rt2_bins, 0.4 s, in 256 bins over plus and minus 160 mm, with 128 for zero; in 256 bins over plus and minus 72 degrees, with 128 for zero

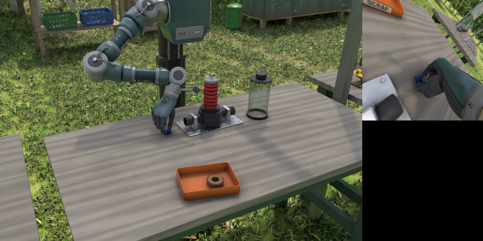R 403 -207 14, 0 0 -100, 57 -82 0, 7, tips 16 30 123, 16 60 123, 7 44 71, -10 40 63, -21 39 57. Base. Camera 1605 -613 738, -82 32 -47, 37 93 -1

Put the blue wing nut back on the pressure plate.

0 128 129 150 128 128 128 255 128 131 128 128 126 128 128 128 125 128 128 125 128 128 126 128 128 128
